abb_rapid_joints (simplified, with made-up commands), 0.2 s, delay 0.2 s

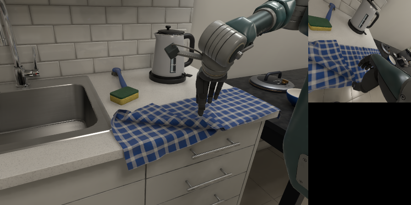R joints 106 15 -99 124 -103 107 -39, 406 24 80, 1 -1 -100, 82 -57 1, 54, tips 15 14 125, 21 83 125, 4 83 126, -12 85 122, -27 87 109. Torso joints 663. Camera -32 380 354, 81 -39 -44, -41 -91 3
MoveAbsJ [105.7,14.6,-99.1,124.5,-103.3,107.5,-38.8], v10, fine, tool0;
g_MoveTo 54.3;
Set_thumb [15.2,14.0,124.6];
Set_index [20.9,83.2,125.5];
Set_middle [3.8,83.4,125.6];
Set_ring [-12.2,85.2,122.0];
Set_little [-27.5,87.2,108.8];
Set_torso [663.4];

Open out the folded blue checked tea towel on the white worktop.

g_MoveTo 60.3;
Set_thumb [15.2,9.0,124.6];
Set_index [20.9,84.0,125.7];
Set_middle [3.7,85.0,125.5];
Set_ring [-12.2,85.0,122.0];
Set_little [-27.5,87.3,108.7];
